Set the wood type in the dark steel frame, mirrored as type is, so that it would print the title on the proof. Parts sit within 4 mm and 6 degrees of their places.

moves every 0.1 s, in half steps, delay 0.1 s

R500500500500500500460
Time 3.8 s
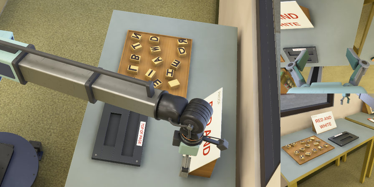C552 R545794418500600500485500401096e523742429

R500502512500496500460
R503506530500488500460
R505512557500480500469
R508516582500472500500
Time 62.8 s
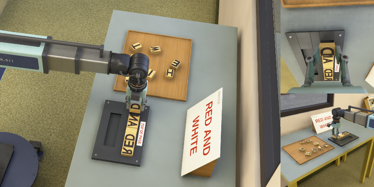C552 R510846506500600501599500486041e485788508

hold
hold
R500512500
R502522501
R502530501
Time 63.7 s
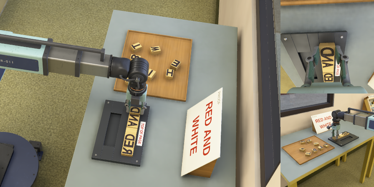C552 R510852506500600501599500486041e485793508

R500510500500500500513
hold
hold
R500502500
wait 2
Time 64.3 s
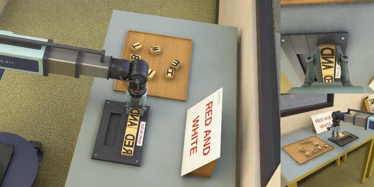C552 R510854506500600500599500486041e485795508

hold
hold
R500498500
R500484500
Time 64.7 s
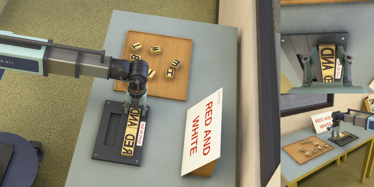C552 R510854506500600500599500486054e485795508

R501466503
R504452517500496500500
R509450536500494500500
R518460567500490500500
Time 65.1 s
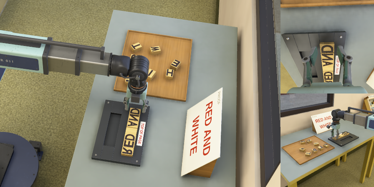C552 R510847508500600500599500488054e485789510

R522472594500488500500
R528486618500484500500
R533494630500484500500
R534498636500484500500
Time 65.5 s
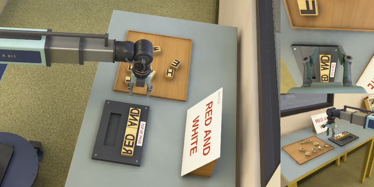C552 R514844523500600500600500495054e488786520

R535500639500484500500
R535500639500484500500
R535500639502484501500
R533500638502484501500
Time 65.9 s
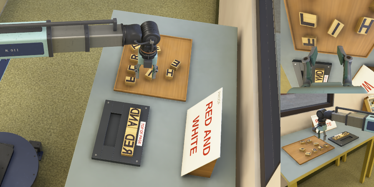C552 R521843550500600499600500505054e497786546

R533502638503484499500
R533504638501484498500
R533506638501484498500
R530510627500484500500
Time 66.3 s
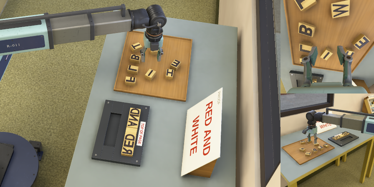C552 R526844571500600500599500513054e501786561

R526512610502486501500
R521512585502486501500
R515510561502488501500
R509508536
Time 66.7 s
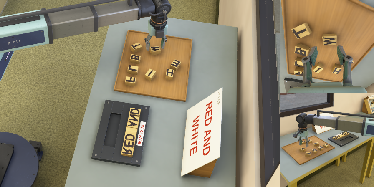C552 R531846590499600500597501523054e508788581

hold
hold
hold
hold
R499514497
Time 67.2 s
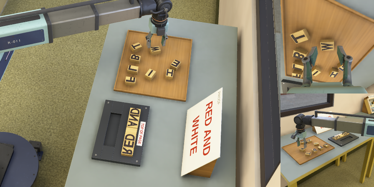C552 R531846592499600500597501524054e508789582

R499528497
R499534497
R501532498
R500522500
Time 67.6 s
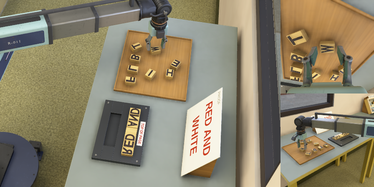C552 R531851592499600500597501524054e508792582

R500516500499500497472
hold
R500504500500500500500
hold
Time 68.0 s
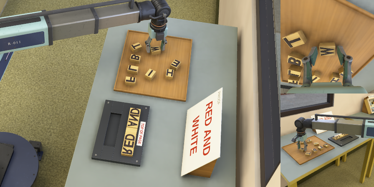C552 R531853592500600500597500524054e508795582

hold
hold
hold
hold
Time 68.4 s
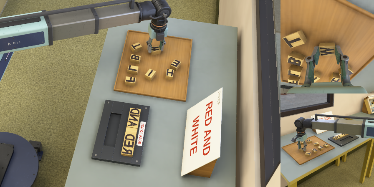C552 R531853592500600500597500524041e508795582

R500496500
R500484500
R499466497
R496450488500508500500
